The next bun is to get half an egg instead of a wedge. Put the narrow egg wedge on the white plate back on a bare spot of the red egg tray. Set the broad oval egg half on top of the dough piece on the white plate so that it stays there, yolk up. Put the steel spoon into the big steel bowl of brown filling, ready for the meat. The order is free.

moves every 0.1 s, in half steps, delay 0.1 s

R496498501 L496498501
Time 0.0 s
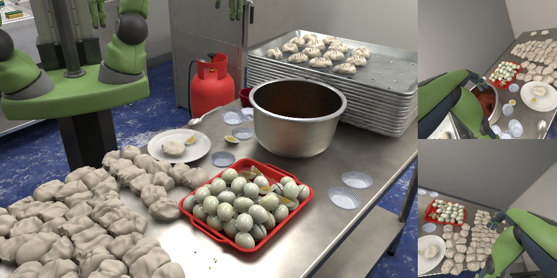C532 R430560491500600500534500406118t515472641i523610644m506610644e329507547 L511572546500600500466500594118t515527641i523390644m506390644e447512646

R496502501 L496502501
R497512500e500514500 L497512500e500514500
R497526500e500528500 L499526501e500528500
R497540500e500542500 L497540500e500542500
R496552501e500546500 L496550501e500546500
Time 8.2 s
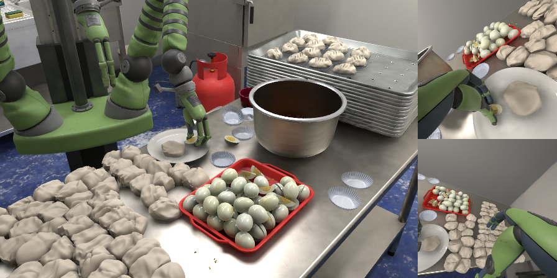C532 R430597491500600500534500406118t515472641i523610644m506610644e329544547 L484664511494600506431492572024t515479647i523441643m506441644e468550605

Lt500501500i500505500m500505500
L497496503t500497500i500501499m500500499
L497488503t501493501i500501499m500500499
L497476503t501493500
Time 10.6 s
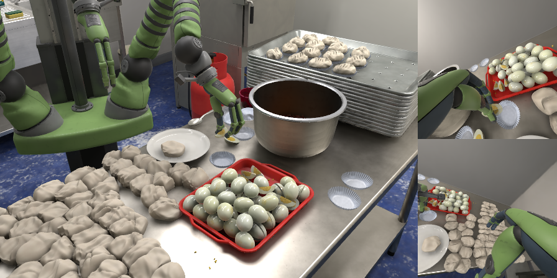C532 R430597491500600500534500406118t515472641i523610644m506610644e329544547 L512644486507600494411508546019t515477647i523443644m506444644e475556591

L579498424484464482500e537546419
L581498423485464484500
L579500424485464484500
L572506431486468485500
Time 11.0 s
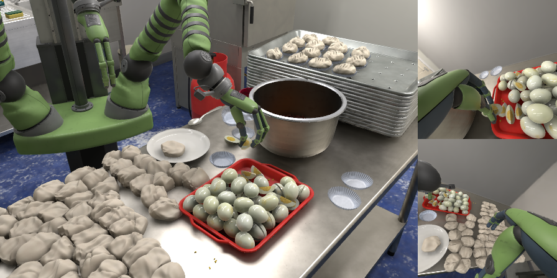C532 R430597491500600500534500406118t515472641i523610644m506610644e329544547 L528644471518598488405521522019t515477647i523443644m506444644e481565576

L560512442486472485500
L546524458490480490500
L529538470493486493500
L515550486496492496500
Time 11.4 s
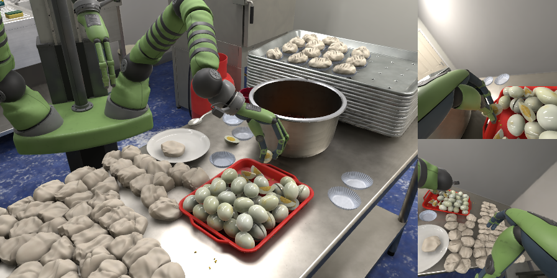C532 R430597491500600500534500406118t515472641i523610644m506610644e329544547 L538649462526595485404528507019t515477647i523443644m506444644e483573564

L504554496
L499548501
L499538501
L497528500
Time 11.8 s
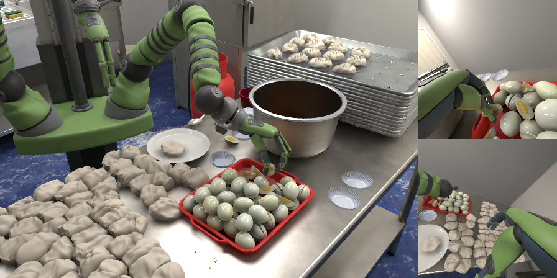C532 R430597491500600500534500406118t515472641i523610644m506610644e329544547 L539657461528595485404529505019t515477647i523443644m506444644e484576561

L499522501
L497518503
L497516503
hold
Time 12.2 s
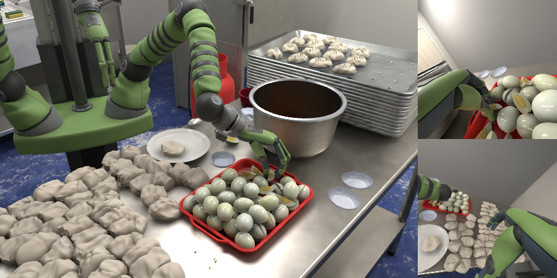C532 R430597491500600500534500406118t515472641i523610644m506610644e329544547 L539662461528595484404529505019t515477647i523443644m506444644e485578559

Lt501496500i500503499
L496498501t500499500i500501500m500501500
Lt500501500i500499500m500499500
L494498500t500501500i500498500m500498500
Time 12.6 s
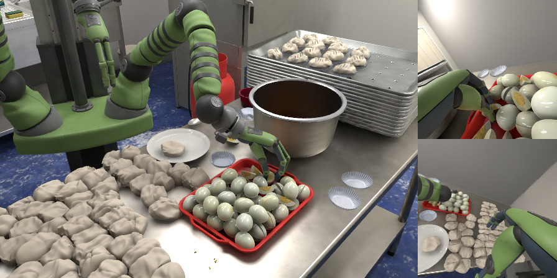C532 R430597491500600500534500406118t515472641i523610644m506610644e329544547 L539663461528595485404529505020t515477647i523443644m506444644e485578559

Lt500502500i500498500m500498500
Lt500502500i500498500m500498500
hold
hold
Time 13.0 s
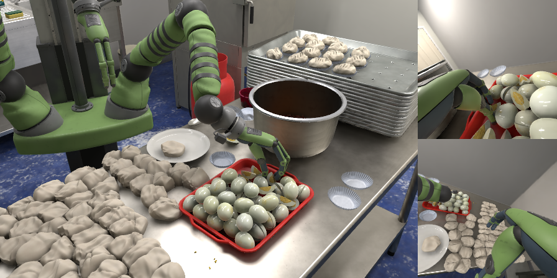C532 R430597491500600500534500406118t515472641i523610644m506610644e329544547 L539663461528595485404529505024t515479647i523440644m506441644e485578559

hold
hold
L497486503
L497474503
L499458501i500499500m500498500e501492510
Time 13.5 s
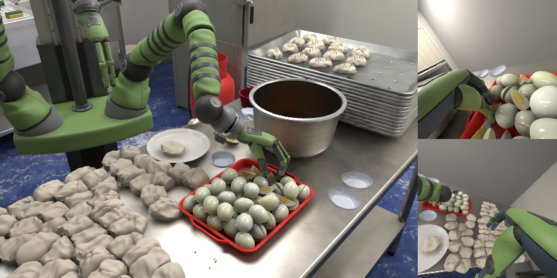C532 R430597491500600500534500406118t515472641i523610644m506610644e329544547 L539663461528595485404529505025t515480647i523440644m506441644e485578559

L499448501t500499500
L494432505501502501500
L480422513501504501500
L451432532504510507500
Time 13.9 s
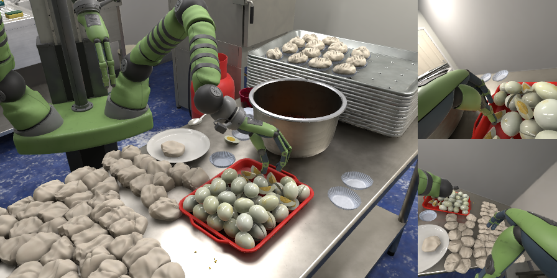C532 R430597491500600500534500406118t515472641i523610644m506610644e329544547 L538652461527595485404528506026t515479647i523439644m506439644e483573563

L421456554504516513500
L404482567505522517500
L399496574505522517500
L405502583508522517500
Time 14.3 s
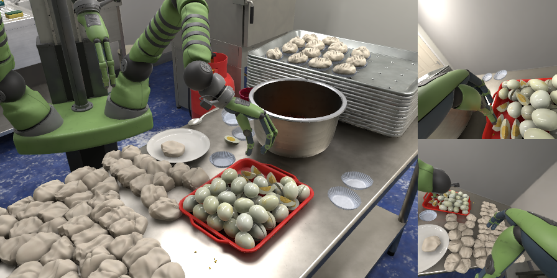C532 R430597491500600500534500406118t515472641i523610644m506610644e329544547 L526645469520597485404522515026t515479647i523439644m506439644e480565573

L413504591508522517500
L429504603508520517500
L439504611506520516500
L453504617505518514500
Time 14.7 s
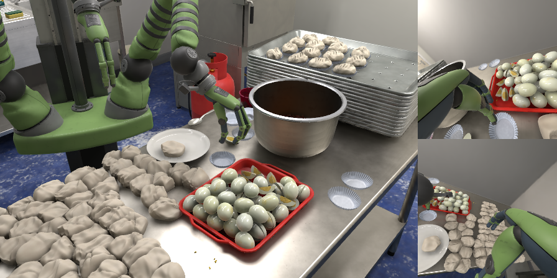C532 R430597491500600500534500406118t515472641i523610644m506610644e329544547 L510646486508599487405511529026t515479647i523439644m506439644e474555590

L463504622505518514500
L473506623505516514500
L477504625505514512500
L482504625505514512500
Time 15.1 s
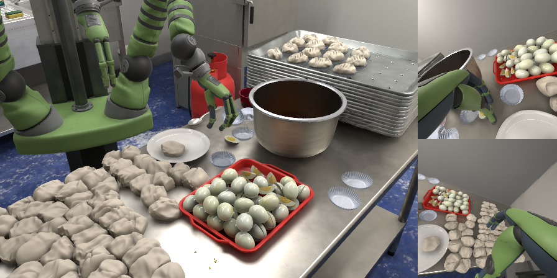C532 R430597491500600500534500406118t515472641i523610644m506610644e329544547 L502648508498599489408502540026t515479647i523439644m506439644e464548609

L484504627505514512500
L485504625505514512500
L482504625504514510500
L484504624504514510500
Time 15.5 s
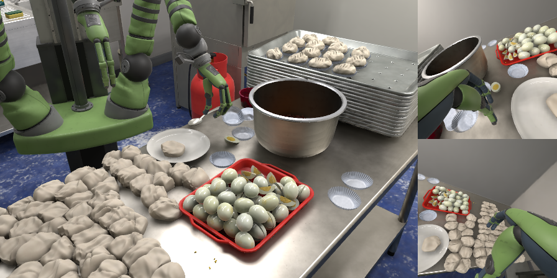C532 R430597491500600500534500406118t515472641i523610644m506610644e329544547 L498649532490599493412495548026t515479647i523439644m506439644e450545626

L484506624504514510500
L486506614504512510500
L485504598504512510500
L489502573504510507500
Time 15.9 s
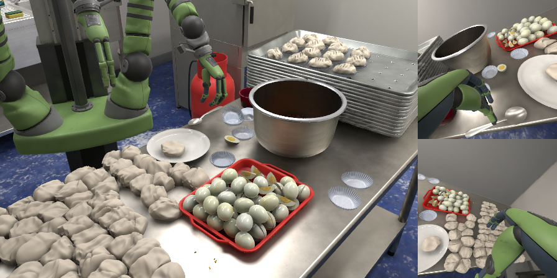C532 R430597491500600500534500406118t515472641i523610644m506610644e329544547 L495650557482598495418488556026t515479647i523439644m506439644e438549648

L492500551
L496500528
hold
hold
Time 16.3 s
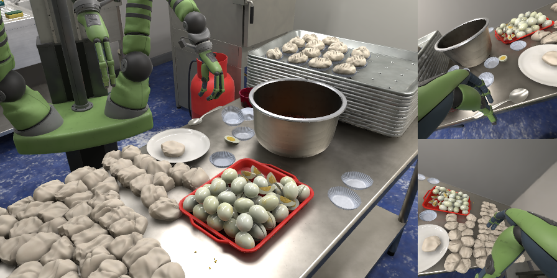C532 R430597491500600500534500406118t515472641i523610644m506610644e329544547 L494651566480598497420485558026t515479647i523439644m506439644e435551653

L499498499
hold
hold
hold
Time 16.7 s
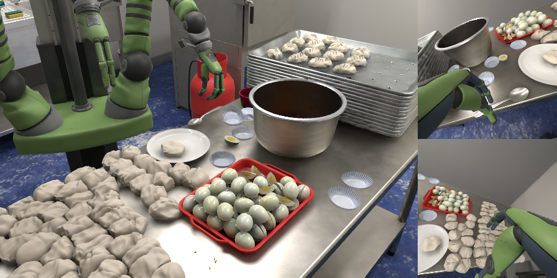C532 R430597491500600500534500406118t515472641i523610644m506610644e329544547 L494651566480598498420485558026t515479647i523439644m506439644e435551653

L500506494
L503516486
L507530475501502501500
L508538471
L507540475
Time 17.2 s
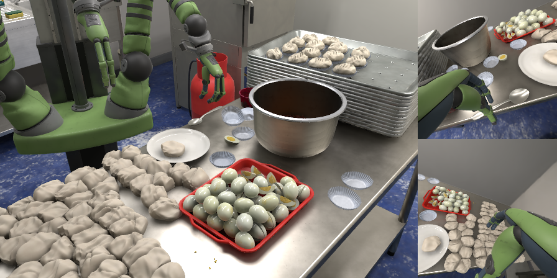C532 R430597491500600500534500406118t515472641i523610644m506610644e329544547 L495654563479598498420484559026t515479647i523439644m506439644e438549649

L503534483
L500528492
L499526496
L499524499
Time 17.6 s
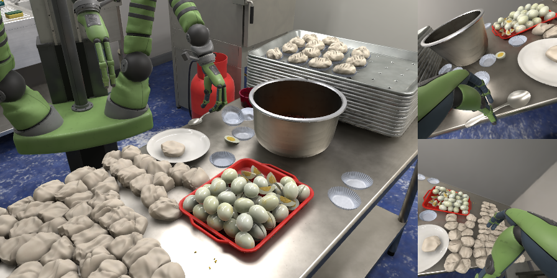C532 R430597491500600500534500406118t515472641i523610644m506610644e329544547 L496661560479598499421484559026t515479647i523439644m506439644e444547641

L499522499
hold
L497506500
hold
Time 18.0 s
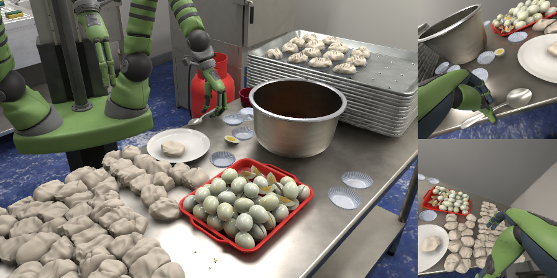C532 R430597491500600500534500406118t515472641i523610644m506610644e329544547 L496665559479598499421484559026t515479647i523439644m506439644e446546637

Lt500497500i500503500m500503500
Lt500495500i500506500m500505500
Lt500495500m500505500
Lt500495500i500506500m500505500
